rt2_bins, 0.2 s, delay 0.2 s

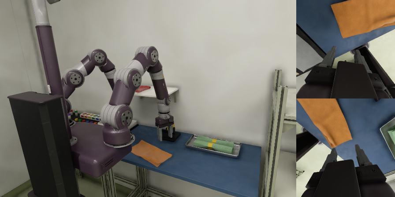R 409 -227 958, 0 0 -100, 86 -51 0, 60. L 369 31 957, 0 0 -100, -66 -75 0, 60. Base. Camera -502 -695 1480, 82 51 -27, 51 -86 -6

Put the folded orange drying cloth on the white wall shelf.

0 128 128 118 128 128 128 93 128 128 118 128 128 128 92 128 128 128
